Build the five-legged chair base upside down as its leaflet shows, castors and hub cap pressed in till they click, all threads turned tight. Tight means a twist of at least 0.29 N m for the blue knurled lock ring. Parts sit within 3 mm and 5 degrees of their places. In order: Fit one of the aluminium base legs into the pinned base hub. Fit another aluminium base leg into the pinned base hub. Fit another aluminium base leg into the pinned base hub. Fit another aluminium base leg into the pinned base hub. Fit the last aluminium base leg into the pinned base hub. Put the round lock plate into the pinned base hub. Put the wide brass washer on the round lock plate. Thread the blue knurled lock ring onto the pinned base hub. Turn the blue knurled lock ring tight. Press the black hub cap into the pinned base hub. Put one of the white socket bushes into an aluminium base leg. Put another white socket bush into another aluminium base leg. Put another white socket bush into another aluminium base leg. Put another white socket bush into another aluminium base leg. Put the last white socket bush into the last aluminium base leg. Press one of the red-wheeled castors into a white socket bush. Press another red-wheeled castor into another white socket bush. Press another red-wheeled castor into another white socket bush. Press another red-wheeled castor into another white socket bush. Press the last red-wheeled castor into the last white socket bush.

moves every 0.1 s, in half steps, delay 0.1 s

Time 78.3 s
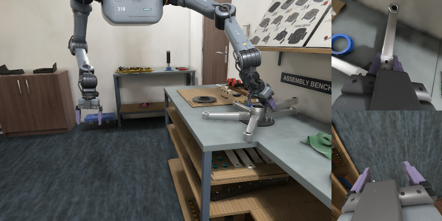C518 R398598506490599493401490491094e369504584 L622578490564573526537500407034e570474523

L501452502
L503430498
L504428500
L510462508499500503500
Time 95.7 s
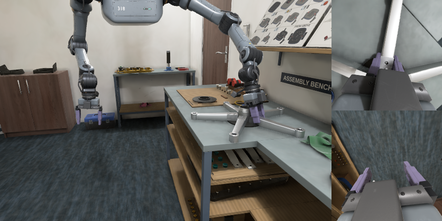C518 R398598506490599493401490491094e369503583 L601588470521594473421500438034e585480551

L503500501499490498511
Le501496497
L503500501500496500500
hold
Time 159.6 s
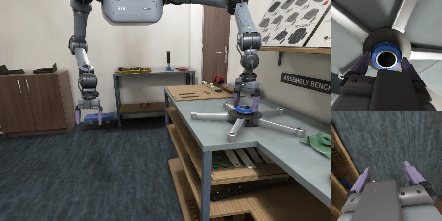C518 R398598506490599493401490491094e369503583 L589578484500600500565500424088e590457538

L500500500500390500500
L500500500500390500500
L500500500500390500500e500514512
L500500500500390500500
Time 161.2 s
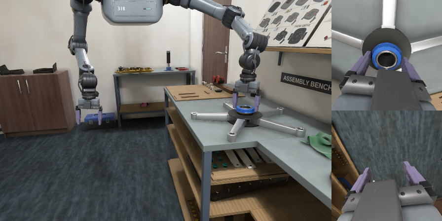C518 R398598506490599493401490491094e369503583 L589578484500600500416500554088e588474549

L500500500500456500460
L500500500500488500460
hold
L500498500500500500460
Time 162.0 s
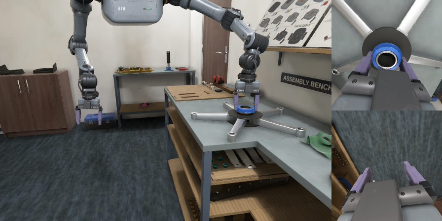C518 R398598506490599493401490491094e369503583 L589578484500600500403500523077e587476549

L500500500500610500500e507478488
L500500500500610500500
L500500500500610500500
L500500500500610500500
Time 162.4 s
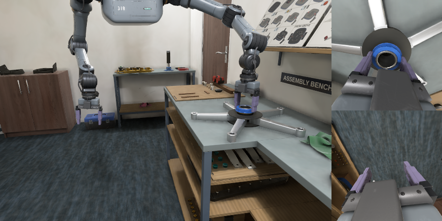C518 R398598506490599493401490491094e369503583 L589578484500600500449500586077e589472548

L500500500500610500500
L500500500502610499500
L500500500502610499500
L500500500502610499500
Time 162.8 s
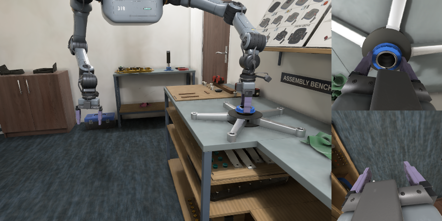C518 R398598506490599493401490491094e369503583 L589578484500600500531500595077e589468546

L500500500502610499500e501476483
L500500500502610499500
L500502500502610499500
L499506503502610499500
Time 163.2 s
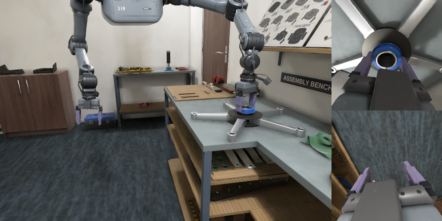C518 R398598506490599493401490491094e369503583 L589578484500600500592500540077e590464543

L499510503502610499500
L499514506502610499500
L499518506500610500500
L497520507500610500500
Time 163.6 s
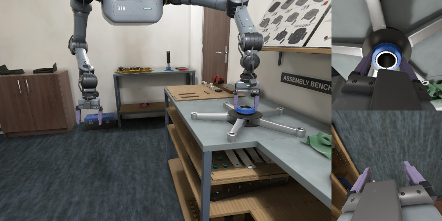C518 R398598506490599493401490491094e369503583 L589578484500600500590500457077e590460539

L498522508500610500500e491488475
L498522508502588499500
L498522508502546499500
hold
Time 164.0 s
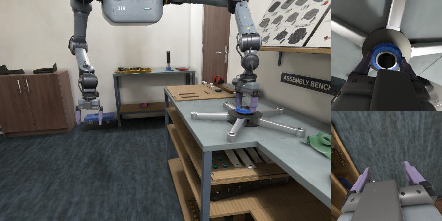C518 R398598506490599493401490491094e369504583 L589579484500600500537500407077e589455536

hold
hold
L496508505500504500500
L497498507500500500500
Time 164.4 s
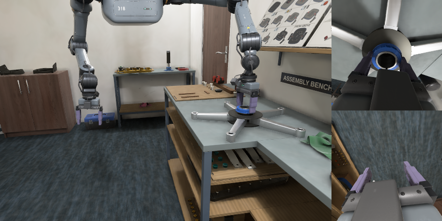C518 R398598506490599493401490491094e369504583 L590579484500600500533500405077e589455536

L492496521
L487496539
L487496546
L488496548
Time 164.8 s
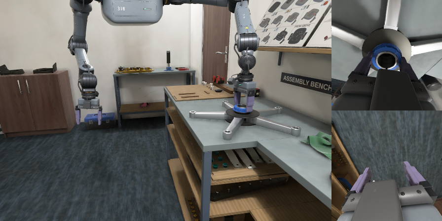C518 R398598506490599493401490491094e369504584 L587579489500600500532500405077e591454539

L487496546
L487496546
L487496546
L488496548
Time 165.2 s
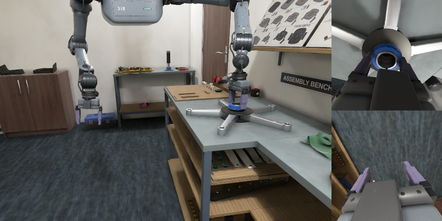C518 R398598506490599493401490491094e369504584 L584579499500600500533500405077e595453546

L488496548
L488496548e515500545
L487496546e513504546
L487496544
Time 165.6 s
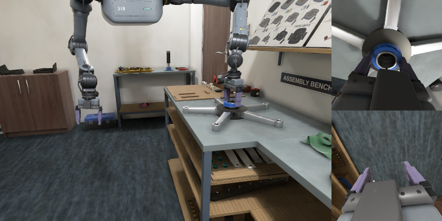C518 R398598506490599493401490491094e369504583 L581579510500600500533500405077e598452555

L489496538
L493496530
L496496517
hold
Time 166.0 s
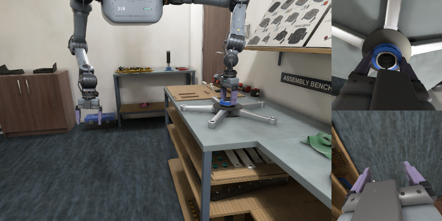C518 R398598506490599493401490491094e369504583 L579579517500600500533500405077e599452561

L499496503
hold
hold
L501498502
L500500500500500500514
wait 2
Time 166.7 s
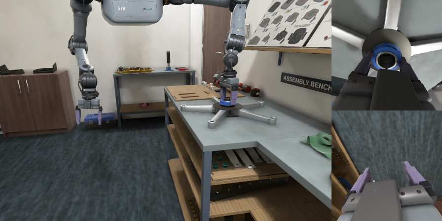C518 R398598506490599493401490491094e369503583 L579579517500600500532500405077e599452562

hold
hold
hold
L500496500
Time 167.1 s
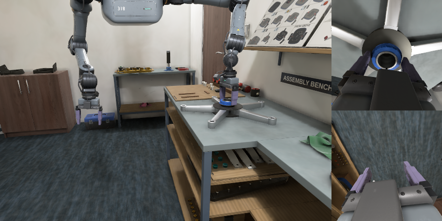C518 R398598506490599493401490491094e369504583 L579579518500600500533500405091e599452562

L500472500
L502450506500498500500
L507448538500494500500
L512460575500490500500
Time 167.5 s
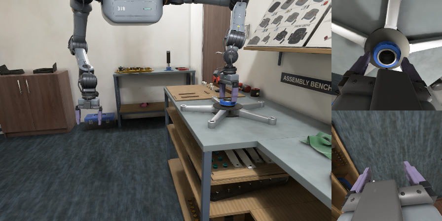C518 R398598506490599493401490491094e369504583 L579573518500600500533500406091e601449565

L515484606500486500500
L517502620501484502495
L518510626501484502500
L519510627500484500491
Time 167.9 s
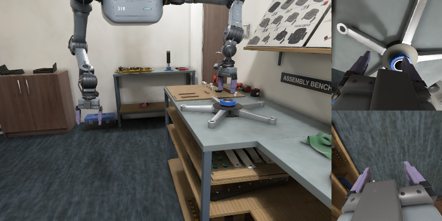C518 R398598506490599493401490491094e369504584 L582568539500600500542500409091e602445588

L518510629500484500500
Re499500498 L518510629500484500487e475462580
L518510626500486500500e476456560
L521508626500486500496e481456541
